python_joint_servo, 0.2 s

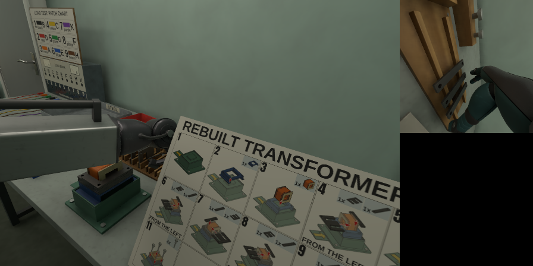R joints 23 84 257 -22 -36 -31, 836 -397 38, 0 -68 -74, 99 8 -7, 93, tips 15 -10 122, 24 123 109, 7 105 123, -9 31 78, -18 32 70. Torso joints 633. Base. Camera 416 -563 402, 79 45 -42, 53 -84 8
arm.servo_j([0.394, 1.462, 0.257, -0.390, -0.631, -0.540])
arm.gripper.move(0.093)
arm.move_thumb(0.015, -0.010, 0.122)
arm.move_index(0.024, 0.123, 0.109)
arm.move_middle(0.007, 0.105, 0.123)
arm.move_ring(-0.009, 0.031, 0.078)
arm.move_little(-0.018, 0.032, 0.070)
torso.move(0.633)
base.move(0.000, 0.000, 0.000)

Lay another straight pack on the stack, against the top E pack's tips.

arm.servo_j([0.396, 1.447, 0.258, -0.397, -0.615, -0.532])
arm.move_index(0.024, 0.125, 0.107)
arm.move_little(-0.018, 0.032, 0.071)
